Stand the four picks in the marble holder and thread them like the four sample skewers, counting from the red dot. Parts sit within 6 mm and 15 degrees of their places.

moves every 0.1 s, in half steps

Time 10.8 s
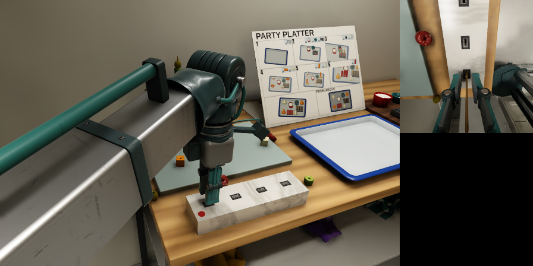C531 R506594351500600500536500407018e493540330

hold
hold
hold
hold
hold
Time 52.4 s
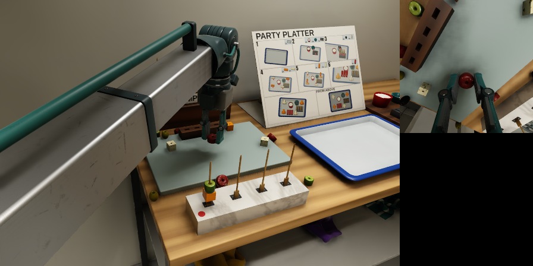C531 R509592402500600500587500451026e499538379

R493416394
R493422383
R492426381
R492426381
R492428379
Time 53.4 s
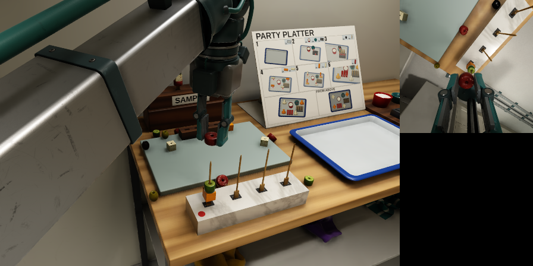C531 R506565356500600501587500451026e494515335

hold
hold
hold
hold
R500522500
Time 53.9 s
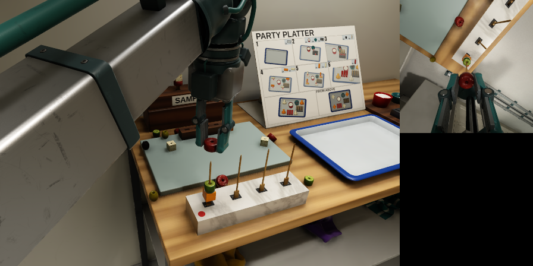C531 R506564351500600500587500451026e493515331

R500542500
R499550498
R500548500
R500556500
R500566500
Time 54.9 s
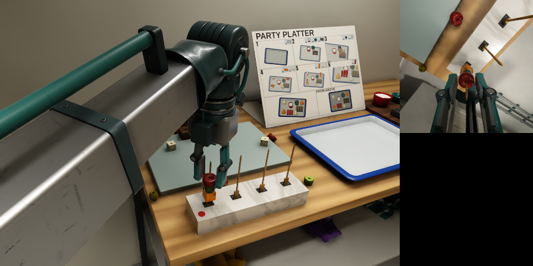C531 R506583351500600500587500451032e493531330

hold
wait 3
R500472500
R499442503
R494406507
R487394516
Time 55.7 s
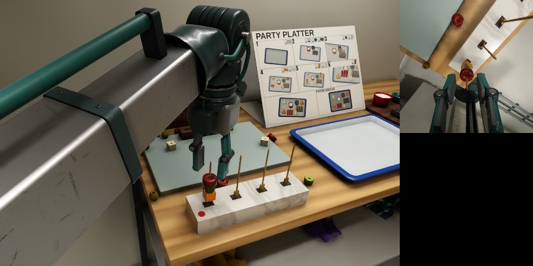C531 R506578351500600500587500451036e493525331

R467426544
R447472571
R430514594
R423536603
R421546604
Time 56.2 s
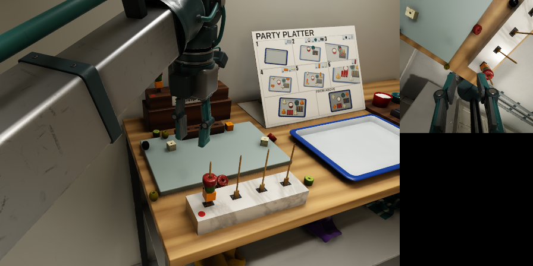C531 R497569363500600500587500451036e485519344

R421548604
R423550603
R423550603
R422550606
R422550606
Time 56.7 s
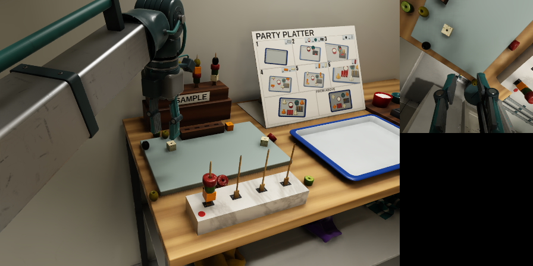C531 R480580386500600500587500451036e472528363

R421550604
R425552598
R440558580
R457562556
R477546530
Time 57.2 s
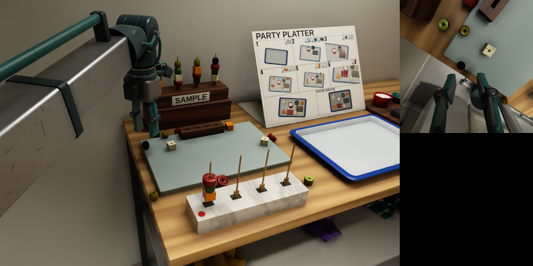C531 R468589403500600500587499451036e461537380

R488526515
hold
hold
hold
hold
R502518499
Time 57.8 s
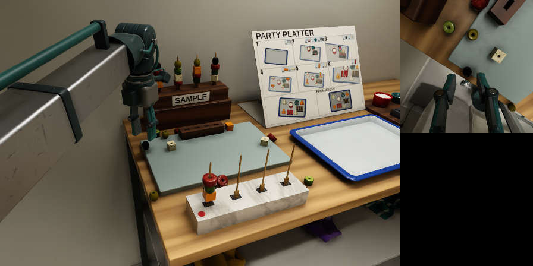C531 R466594406500600500587500451036e460540382

R502536499
R500548500
R500548500500500500478
R500534500
R500520500
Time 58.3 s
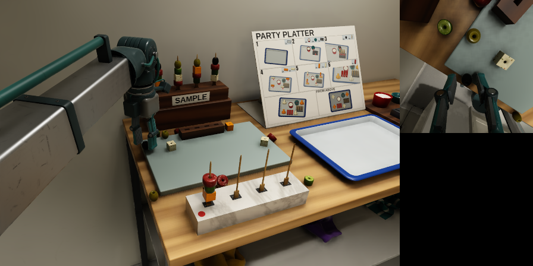C531 R466602406500600500587500451031e460546382

hold
hold
hold
hold
R501474497
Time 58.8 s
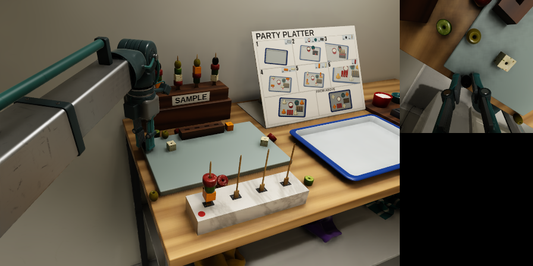C531 R466602406500600500587500451019e460547382

R504444494
R520416473
R538408447
R557418423
R567426409
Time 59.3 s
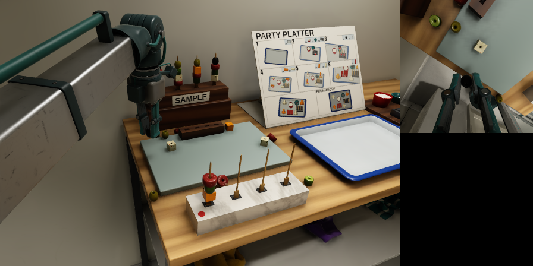C531 R472587398500600500587500451019e464535376

R572434401
R575438398
R577440397
R577440397
R575440398
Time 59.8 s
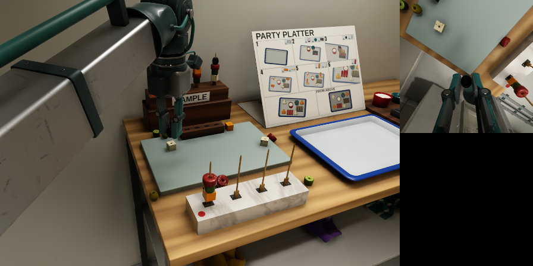C531 R485576379500600500587500451019e477524356

R575440398
R577444397
R577454397
R571466403
R560480416
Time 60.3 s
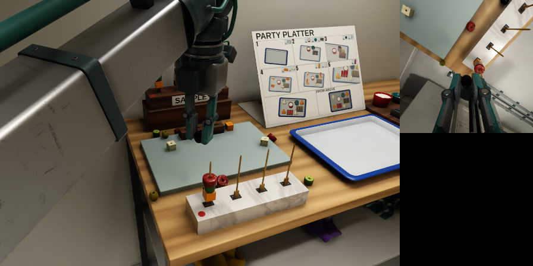C531 R500565359500600500587500451019e489515337

R541490444
R523496470
hold
hold
hold
hold
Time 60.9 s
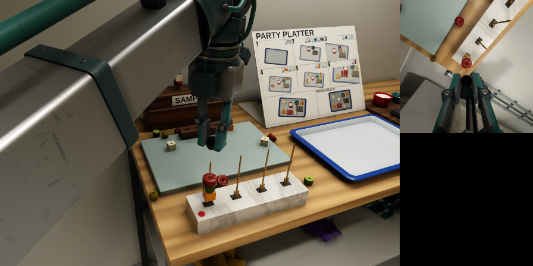C531 R506564351500600500587500451019e493514331

R499520498
R499538498
R499546498
R499544498
R500546500
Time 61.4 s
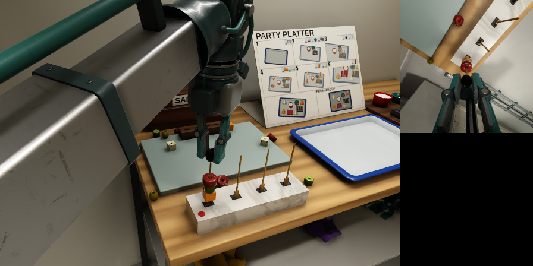C531 R506571351500600500587500451019e493520331

R500550500
R500550500
R500544500500500500511
R500530500
hold
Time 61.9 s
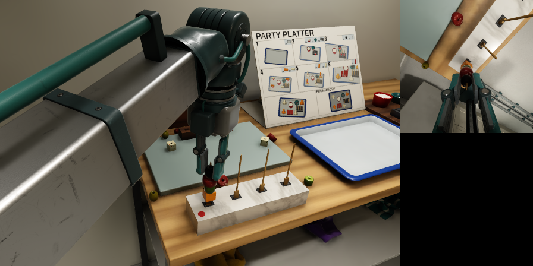C531 R506579351500600500587500451020e493527330

hold
hold
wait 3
R500468500500502500500
R501438504500504500500
R515418522499512503500
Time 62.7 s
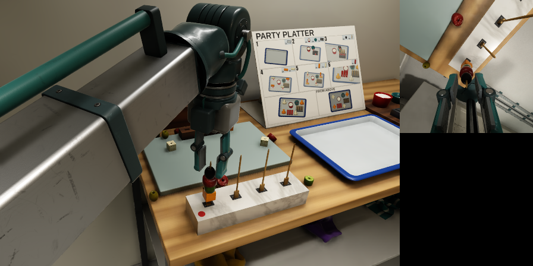C531 R506578351500600500587500451030e493525331

R531424548499518503503
R553460579498524505500
R567498599498526505505
R577528610498528505500
R581540615498528505500
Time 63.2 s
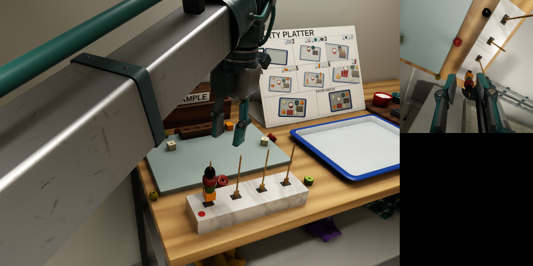C531 R515569366497600499578502438035e504518346

R581544615497528503500
R579544616497526503503
R580544618497526503500
R580544618497526503500
R580544618497528503500
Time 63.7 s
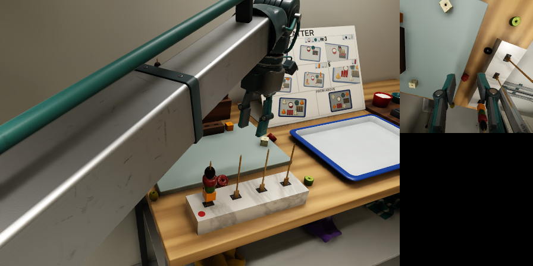C531 R532578389494600497565502424038e522525370

R579544616497528503504
R579544616497528503500
R581546615497528503500
R582544617495526504500
R578546612495526504500
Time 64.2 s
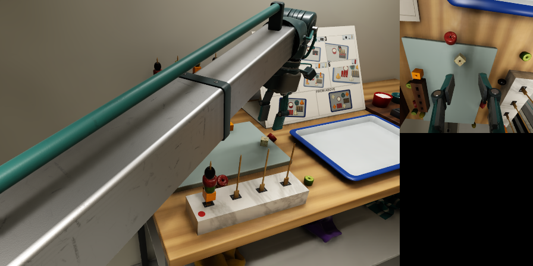C531 R548586412490599496549501413042e540533394

R560556593497522503500
R541560566499520503500
R520548537
hold
R503510508500502500500
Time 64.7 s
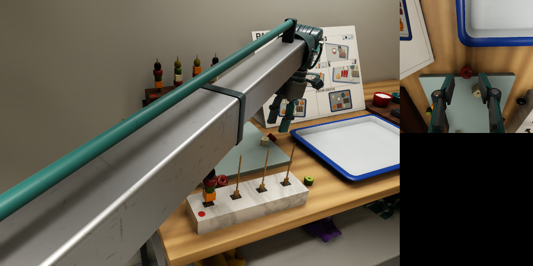C531 R557596425488599495538500408042e550542407

R501502502
hold
hold
R499518498
R497536497500502500500
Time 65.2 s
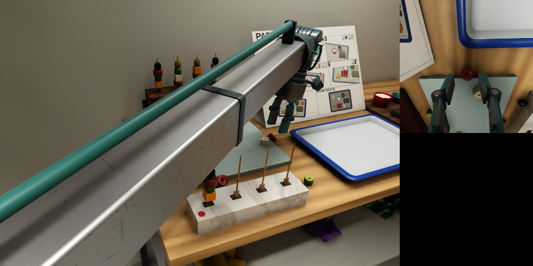C531 R557598425488599495538500408042e550542407

R495548498
R495546498500502500480
R495534498
R497520499
hold
